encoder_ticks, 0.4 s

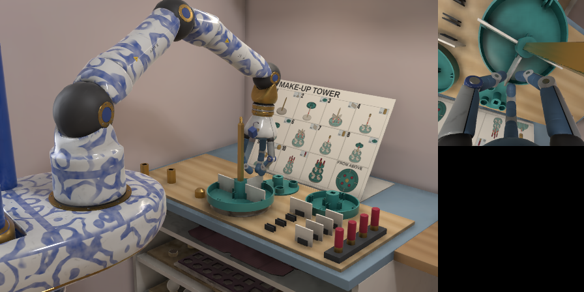R joints -26 59 -26 72 25 62 -97, 589 107 96, -14 -3 -99, -7 100 -2, 18, tips 0 -17 147, 15 9 146, -14 9 147. Torso joints 582. Camera -367 -973 626, 58 76 -31, 79 -61 0
1751,2723,1752,2871,2333,2758,939,18,0,-17,147,15,9,146,-14,9,147,582

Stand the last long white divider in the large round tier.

1763,2651,1715,2914,2351,2770,1044,24,0,-20,147,17,10,147,-17,10,147,582
